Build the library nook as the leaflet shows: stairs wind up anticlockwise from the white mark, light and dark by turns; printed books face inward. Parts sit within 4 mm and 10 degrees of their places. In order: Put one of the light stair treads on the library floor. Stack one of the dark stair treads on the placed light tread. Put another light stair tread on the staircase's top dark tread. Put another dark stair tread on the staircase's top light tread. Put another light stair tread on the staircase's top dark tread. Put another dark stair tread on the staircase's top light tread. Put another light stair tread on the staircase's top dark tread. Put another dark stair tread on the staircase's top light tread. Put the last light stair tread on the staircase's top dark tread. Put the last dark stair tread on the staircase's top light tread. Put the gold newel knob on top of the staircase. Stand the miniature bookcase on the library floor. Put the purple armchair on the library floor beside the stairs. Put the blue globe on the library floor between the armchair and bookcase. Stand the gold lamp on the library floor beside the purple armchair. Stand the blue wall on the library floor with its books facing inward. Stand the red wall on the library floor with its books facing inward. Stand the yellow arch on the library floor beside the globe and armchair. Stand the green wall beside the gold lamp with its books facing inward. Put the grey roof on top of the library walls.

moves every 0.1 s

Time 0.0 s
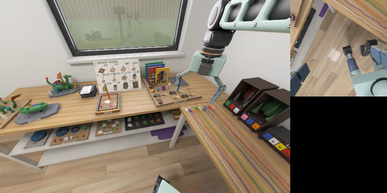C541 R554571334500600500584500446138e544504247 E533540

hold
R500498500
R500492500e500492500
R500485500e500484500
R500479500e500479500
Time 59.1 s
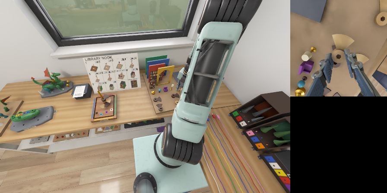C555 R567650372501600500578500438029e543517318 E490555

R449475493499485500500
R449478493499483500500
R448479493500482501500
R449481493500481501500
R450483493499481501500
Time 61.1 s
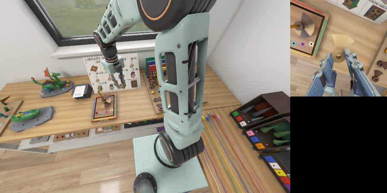C555 R456617357501600500566499575029e511507300 E490555

R446494493500482501500
R443495493500483501500
R443497493500484500500
R447502493500486500500
R452507494500488501500
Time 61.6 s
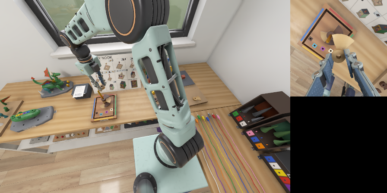C555 R427616353502600500541500591029e497515308 E490555

R467511495500492501500
R482514498500495501500
R493509499
R498503500
R501500500
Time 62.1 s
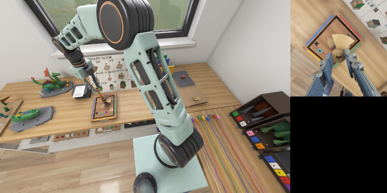C555 R419620352501600500535500594029e490520311 E490555

hold
hold
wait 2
R499501501
R499505501
R500511500
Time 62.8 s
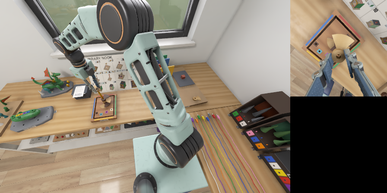C555 R419622352501600500535500593029e490521312 E490555

R501519500e499506506
R500526500e497508508
R500533500e494510509
R500536500
R500535500
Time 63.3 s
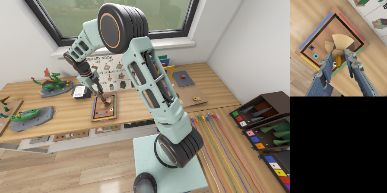C555 R419638352501600499535500593029e488525316 E490555

R500530500
R500522500
R500515500
R500508500
hold
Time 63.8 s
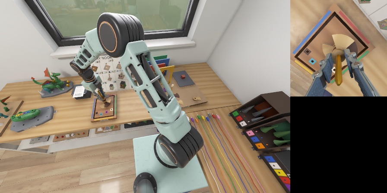C555 R419647353501600500535500594029e485530319 E490555

hold
R500501500500500500515
hold
hold
hold
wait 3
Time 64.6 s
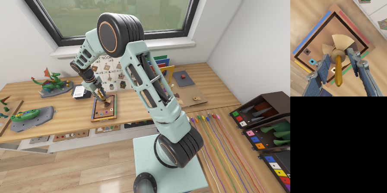C555 R419647352501600500535500594045e485530319 E490555

hold
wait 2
R500487500
R504475499500501500500
R520470495500506500500
R538472491500511499500
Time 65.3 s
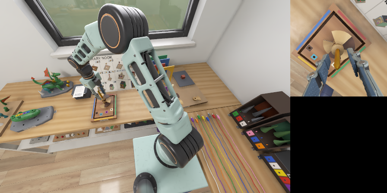C555 R423639351501600500539500592044e489524315 E490555

R549476490499515498500
R554482491498518498500
R556488493498520497500
R556492494498521497500
R554496494498522498500
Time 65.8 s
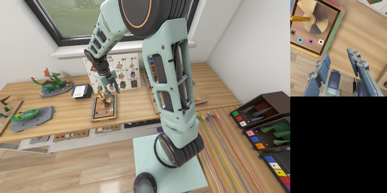C555 R451630347503600498567500574044e505510304 E490555

R554498495497523498500
R553500496497523498500
R553502497497523497500
R551504496497523498500
R551506496497523498500
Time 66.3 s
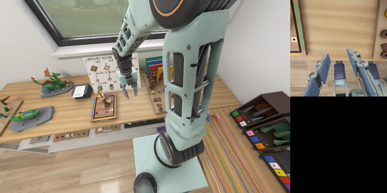C555 R480630345503600492592501539044e516504296 E490555

R552508496497523498500
R552509497498523499500
R551511497498522499500
R552513497498522499500
R552517497497521499500
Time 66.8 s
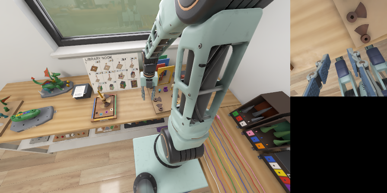C555 R508636343499599486600500498044e523502294 E490555

R552521496497519500500
R547526495498516500500
R539529495499514499500
R526527496499510499500
R513521497500506499500
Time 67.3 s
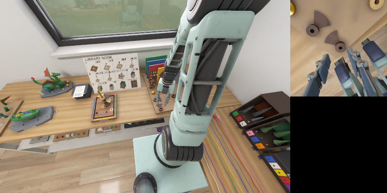C555 R530649341494598483595500469044e530507305 E490555

R504512498
hold
hold
R500499501500500500500
hold
